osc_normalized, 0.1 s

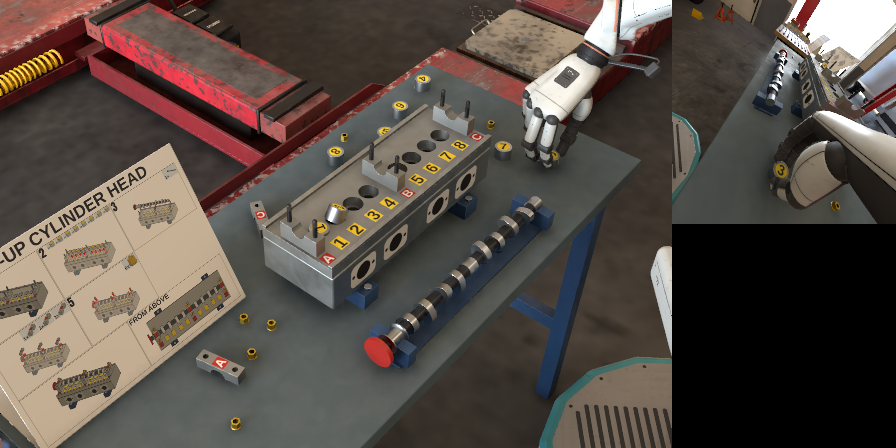R 350 -350 33, 2 1 -100, 78 62 2, 26, tips 21 41 177, 34 88 178, 9 90 178, -14 57 88, -30 57 79. Base. Camera 691 1104 1178, 5 -73 -68, -100 -7 0

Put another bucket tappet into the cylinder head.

[0.032, -0.011, 0.076, 0.002, 0.001, -0.014, 0.83, 0.000, 0.000, 0.000, 0.000, 0.000, 0.000, 0.000, 0.000, 0.000, 0.000, 0.001, -0.008, -0.005, 0.002, -0.007, 0.000, 0.000, 0.000]
